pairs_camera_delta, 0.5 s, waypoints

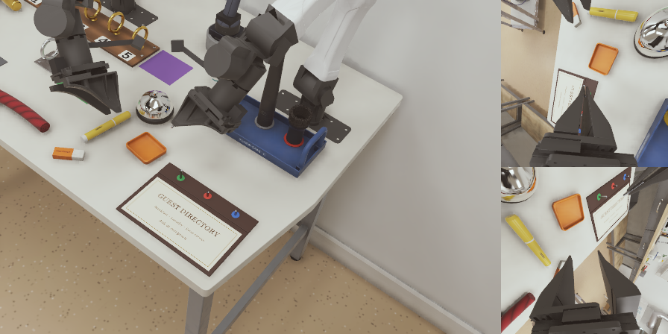R -275 -118 1089, 22 96 18, 64 -1 -77, 45. L -143 -91 1073, -62 69 37, 38 -15 91, 4. Camera 884, 13 -64 -75

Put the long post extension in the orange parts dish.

R: position x=-30 y=-62 z=+17 rotation rx=-1.2 ry=+2.2 rz=+2.5 grip=-1 | L: position x=-53 y=-9 z=+32 rotation rx=-2.2 ry=+0.9 rz=+3.0 grip=-4
